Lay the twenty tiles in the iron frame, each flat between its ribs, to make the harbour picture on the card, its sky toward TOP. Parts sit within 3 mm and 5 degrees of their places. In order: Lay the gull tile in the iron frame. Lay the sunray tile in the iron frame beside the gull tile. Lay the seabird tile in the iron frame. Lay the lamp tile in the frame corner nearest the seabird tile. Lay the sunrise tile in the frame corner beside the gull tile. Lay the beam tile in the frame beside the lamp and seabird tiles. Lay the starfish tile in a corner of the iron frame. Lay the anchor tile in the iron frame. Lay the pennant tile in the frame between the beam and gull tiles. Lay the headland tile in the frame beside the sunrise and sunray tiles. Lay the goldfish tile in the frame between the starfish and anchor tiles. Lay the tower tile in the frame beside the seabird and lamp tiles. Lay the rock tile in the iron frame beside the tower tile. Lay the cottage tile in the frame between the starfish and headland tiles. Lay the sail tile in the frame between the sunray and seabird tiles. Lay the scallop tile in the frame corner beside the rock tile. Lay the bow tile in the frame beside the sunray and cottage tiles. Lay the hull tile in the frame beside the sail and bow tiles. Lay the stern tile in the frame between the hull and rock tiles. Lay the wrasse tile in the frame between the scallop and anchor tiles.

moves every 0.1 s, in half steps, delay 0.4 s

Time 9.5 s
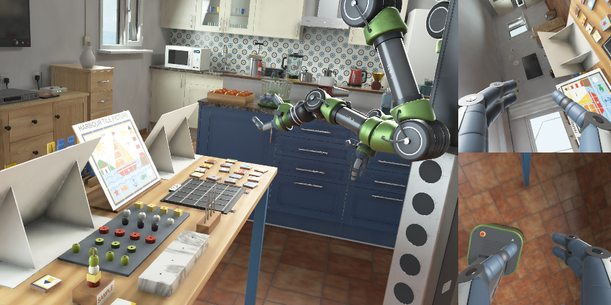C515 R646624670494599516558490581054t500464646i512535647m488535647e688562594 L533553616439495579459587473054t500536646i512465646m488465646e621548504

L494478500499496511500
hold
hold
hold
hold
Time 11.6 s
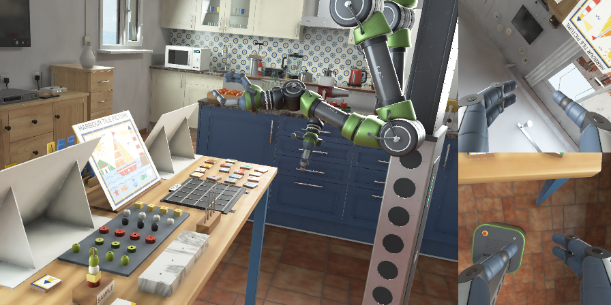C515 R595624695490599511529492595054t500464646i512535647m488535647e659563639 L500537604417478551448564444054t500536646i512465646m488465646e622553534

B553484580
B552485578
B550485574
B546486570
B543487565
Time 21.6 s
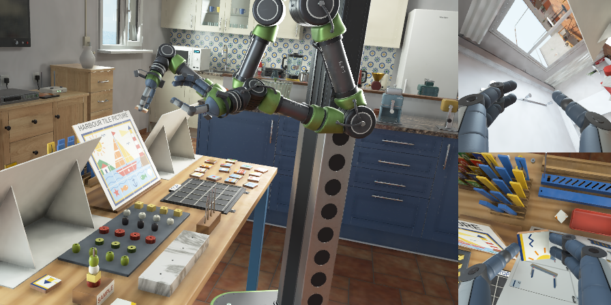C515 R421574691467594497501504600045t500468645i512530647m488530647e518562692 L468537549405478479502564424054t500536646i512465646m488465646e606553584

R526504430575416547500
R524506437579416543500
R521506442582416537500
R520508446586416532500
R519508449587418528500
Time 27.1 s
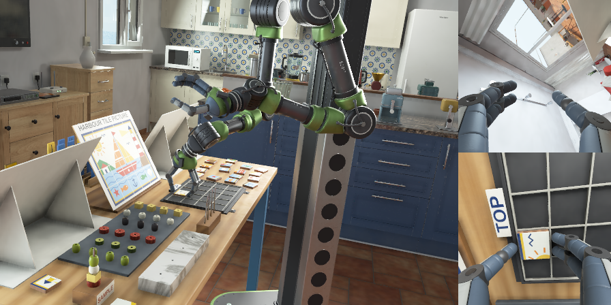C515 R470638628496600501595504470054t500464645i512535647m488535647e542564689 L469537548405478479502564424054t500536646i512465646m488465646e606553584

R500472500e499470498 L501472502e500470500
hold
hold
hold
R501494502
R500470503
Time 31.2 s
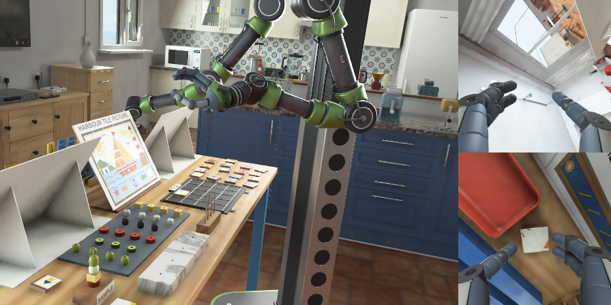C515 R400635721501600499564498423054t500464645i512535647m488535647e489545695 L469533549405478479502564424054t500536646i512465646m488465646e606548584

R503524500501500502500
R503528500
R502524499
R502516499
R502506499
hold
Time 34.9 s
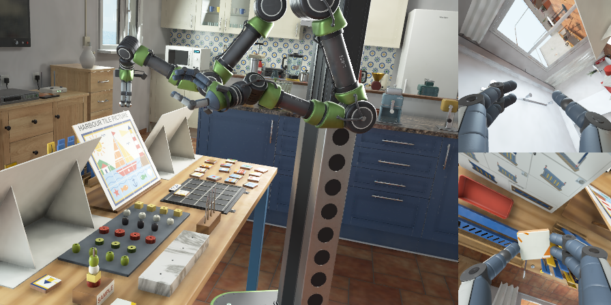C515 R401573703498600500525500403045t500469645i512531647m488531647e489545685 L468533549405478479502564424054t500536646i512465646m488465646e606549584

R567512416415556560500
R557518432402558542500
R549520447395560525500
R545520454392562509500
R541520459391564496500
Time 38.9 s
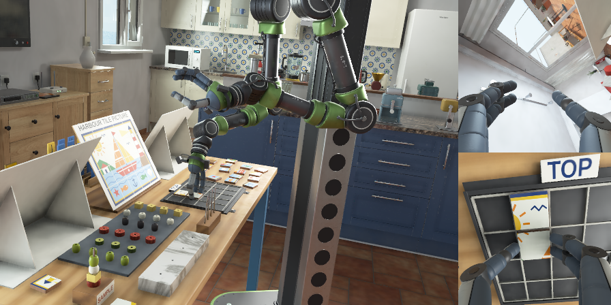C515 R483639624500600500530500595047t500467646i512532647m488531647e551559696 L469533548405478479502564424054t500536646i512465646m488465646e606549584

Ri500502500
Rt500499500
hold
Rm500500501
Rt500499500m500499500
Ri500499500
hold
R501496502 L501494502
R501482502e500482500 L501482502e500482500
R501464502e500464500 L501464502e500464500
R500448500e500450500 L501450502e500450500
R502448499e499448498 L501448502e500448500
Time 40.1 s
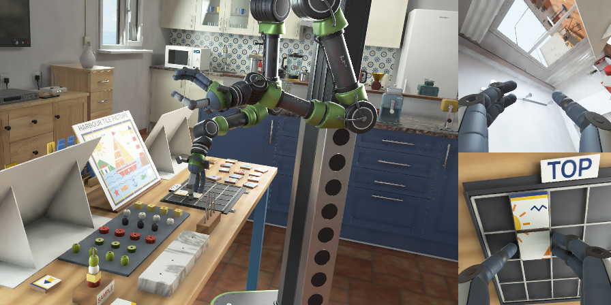C515 R483639624500600501530500595054t500464645i512535647m488535647e551559696 L469533548405478479502564424054t500536646i512465646m488465646e606549584

R502456499e499452498 L503456500e501452502
R501472502e499468498 L500472500e501468502
R501488502
L500496500
hold
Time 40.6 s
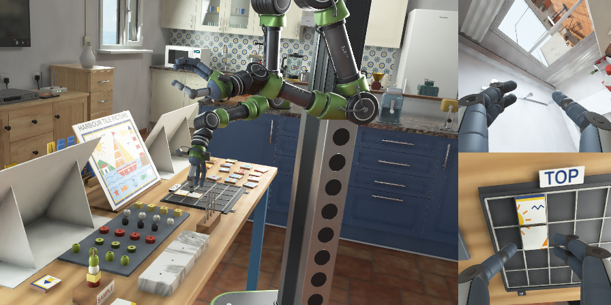C515 R483630624500600500530500595054t500464645i512535647m488535647e551553696 L469524548405478479502564424054t500536646i512465646m488465646e606542584

hold
R489478494497500505500 L503512500500500487500
R475454490495500512500 L502532499502498472500
R451424487494498526500 L505560496502498451500
R430404489496496538500 L509588489504500431500
R409390499503494550500 L523612480504502412500
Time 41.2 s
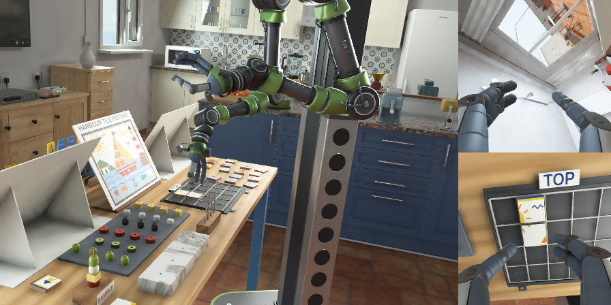C515 R483628624500600500530500595054t500464645i512535647m488535647e551548696 L469522548405478479502564424054t500536646i512465646m488465646e606538584

R397384512510494555500 L535628473506506403500
R393382529518496558500 L549636465506508400500
R396384545523498560500 L558636457509510403500
R405386561528500557500 L569630448508510408500
R412388576531504555500 L574626442508510414500
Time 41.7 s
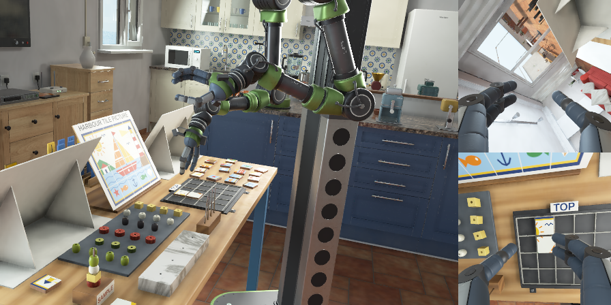C515 R473615622483599497528507596054t500464645i512535647m488535647e552548697 L470534547403508478522561424054t500536646i512465646m488465646e601540585

R424388589534508552500 L581622435507510420500
R434390602538512550500 L583620431508510424500
R449394613541514547500 L588616427509510431500
R461398621542516543500 L589614426509510437500
R476402629544518539500 L591612422508508442500
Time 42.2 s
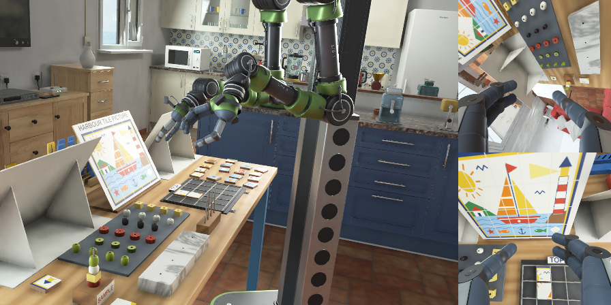C515 R448587633441580512523502597054t500464645i512535647m488535647e552548696 L483567537435574486555534424054t500536646i512465646m488465646e586545589

R490404633546522535500 L592610420507508447500
R504408636547524530500 L589606420506506458500
R517410636549526526500 L585600424504506468500
R531414637548526522500 L568584438
R542416638548528519500 L550566457498502491500
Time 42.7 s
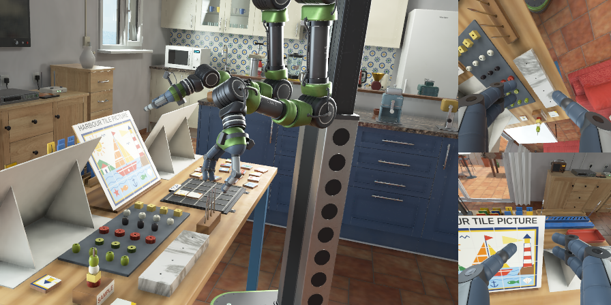C515 R436564657422549538534484593054t500464645i512535647m488535647e558547698 L502593521478597496560511421054t500536646i512465646m488465646e573548588

R555416634550528515500 L529540478
R564418629550530512500
R571422619548530509500
R572428607542528506500
R562442581534524502500 L502500499
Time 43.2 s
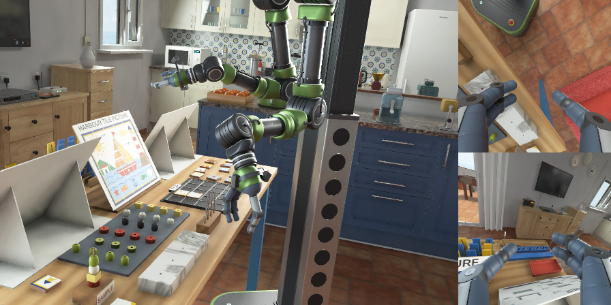C515 R439546683423520561552464577054t500464645i512535647m488535647e569544700 L518612508499600502558502419054t500536646i512465646m488465646e566549585

R548458556525518502500
R529476530
hold
hold
R500500503500502500500
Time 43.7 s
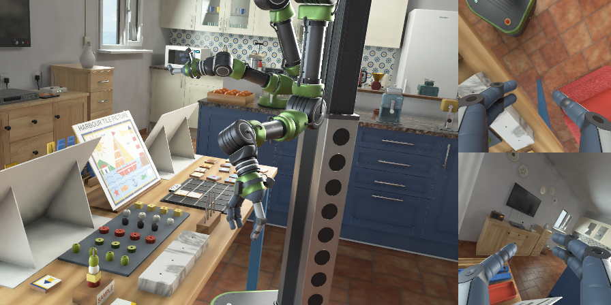C515 R454527711438489578569446548054t500464645i512535647m488535647e583539698 L520616506500600500558500419054t500536646i512465646m488465646e566549585

hold
R501500502
hold
hold
hold
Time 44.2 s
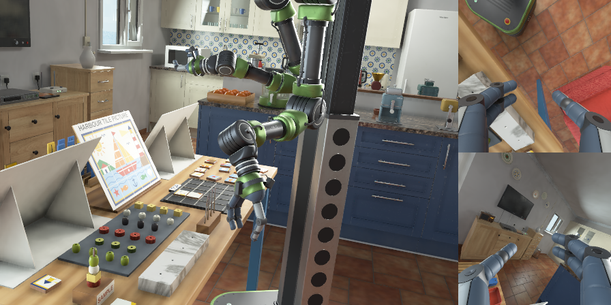C515 R457524715442484580572443541054t500464645i512535647m488535647e585538698 L520616506500600500558500419054t500536646i512465646m488465646e566549585

R504500502
hold
hold
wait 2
B500504493
B501510482
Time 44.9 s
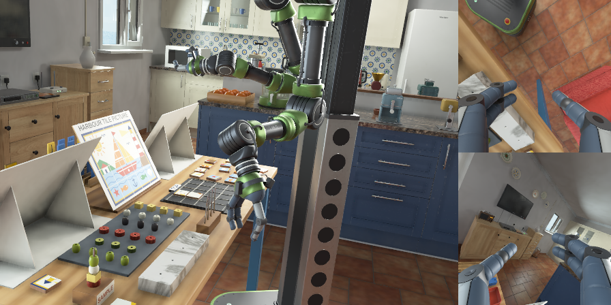C515 R458524715442484580572443541054t500464645i512535647m488535647e585537698 L520616506500600500558500419054t500536646i512465646m488465646e566549585

B502517469
B503524457
L500502494501500499500 B504530446
B505534438
B506537431
B507540427
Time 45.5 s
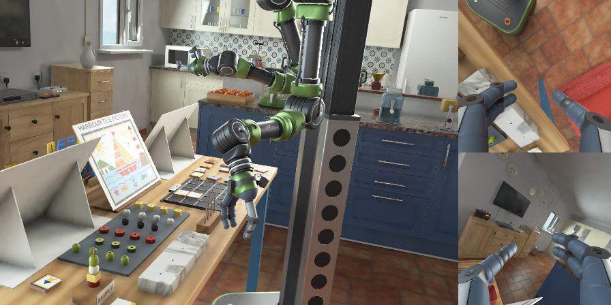C515 R462524718446484583574443537054t500464645i512535647m488535647e589537693 L514615505500600500554500416054t500536646i512465646m488465646e564549581

B507541425
B507540425
B506539428
B506537433
B505533440
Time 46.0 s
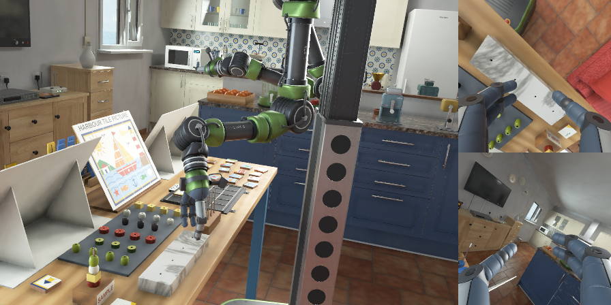C515 R485524721468484593580443518054t500464645i512535647m488535647e601537668 L483615503500600500532500405054t500536646i512465646m488465646e550549565

B504527449
B503521460
B502515472
B500508485
hold
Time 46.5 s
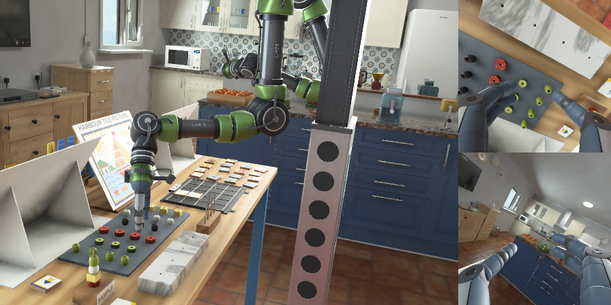C515 R506524720491484598582443498054t500464645i512535647m488535647e607537638 L453616508500600500509500400054t500536646i512465646m488465646e531549552

hold
hold
hold
hold
hold
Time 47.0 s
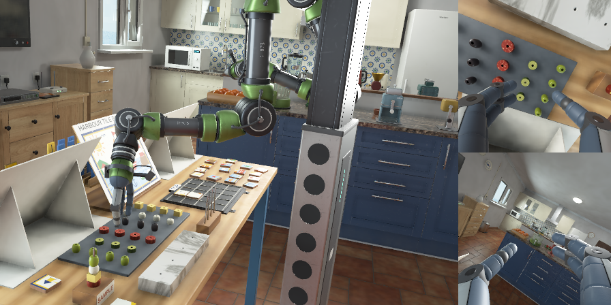C515 R516524718502484599581443489054t500464645i512535647m488535647e608537627 L439616513500600500497500400054t500536646i512465646m488465646e524549549

hold
hold
hold
E498500
E482503
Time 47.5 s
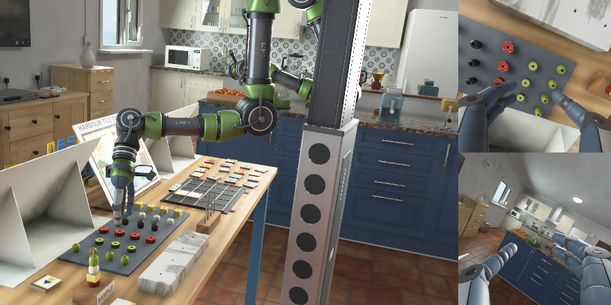C515 R517524718502484599582443489054t500464645i512535647m488535647e608537627 L440615514500600500497500400054t500536646i512465646m488465646e524549549

E457508
E435512
E430513
E448510
hold
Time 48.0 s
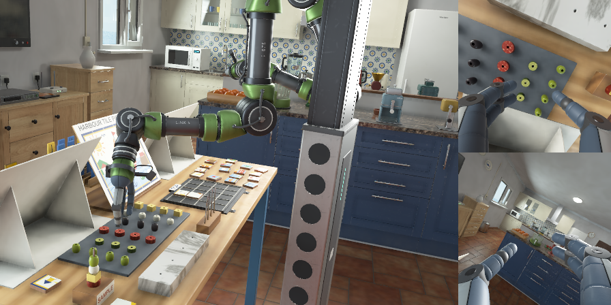C515 R517524718502484599582443489054t500464645i512535647m488535647e608537627 L440615514500600500497500400054t500536646i512465646m488465646e524549549

hold
hold
hold
hold
hold
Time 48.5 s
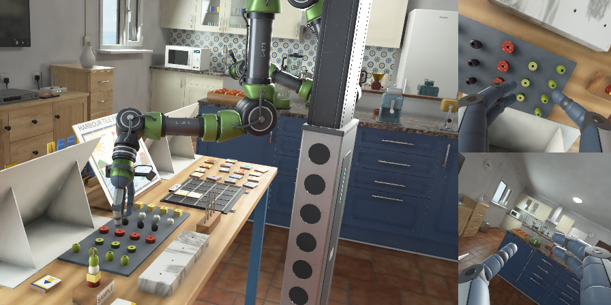C515 R517524718502484599582443489054t500464645i512535647m488535647e608537627 L440615514500600500497500400054t500536646i512465646m488465646e524549549

L513498476500502500500
L530498448500506500500
L552500411500512500500
L569502383500518500500
L574510361500522500500
L571518349498526500500
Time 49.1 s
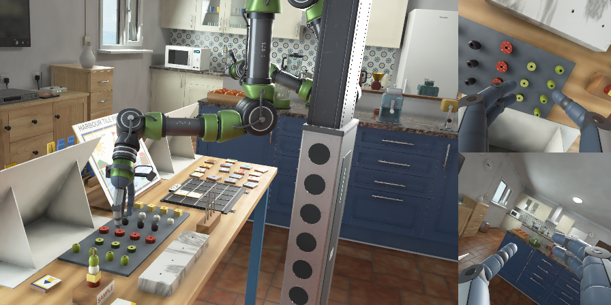C515 R517524718502484599582443489054t500464645i512535647m488535647e608537627 L441615512500600500497500400054t500536646i512465646m488465646e524549549

L550530341498528502500
L527540336498526500500
L502556343498522500500
L483566357496518500500
L480570398496514500500
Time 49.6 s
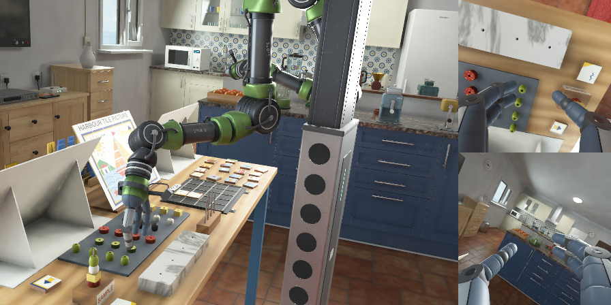C515 R517524718502484599582443489054t500464645i512535647m488535647e608537627 L454618485500600502482502402054t500536646i512465646m488465646e525549554

L485562437
L491542473498504500500
hold
hold
hold
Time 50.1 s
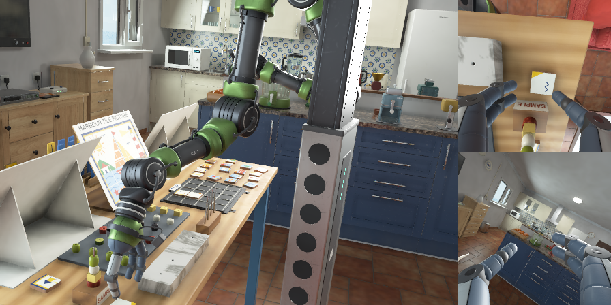C515 R516524718502484599582443489054t500464645i512535647m488535647e608537627 L454631456500600501468501405054t500536646i512465646m488465646e510549539

hold
hold
L502512500
L504526500
L504530500
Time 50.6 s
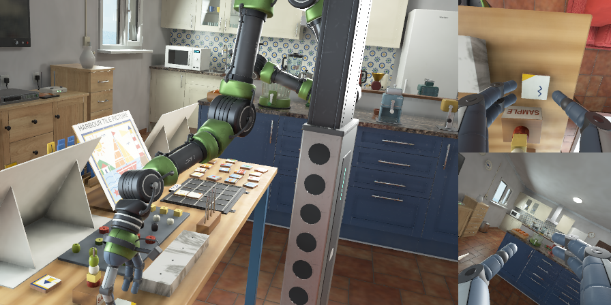C515 R517524718502484599582443489054t500464645i512535647m488535647e608537627 L453635454500600501467501406054t500536646i512465646m488465646e507548535

L502526502
L500516500
hold
hold
Lt500496500i500504500m500504500
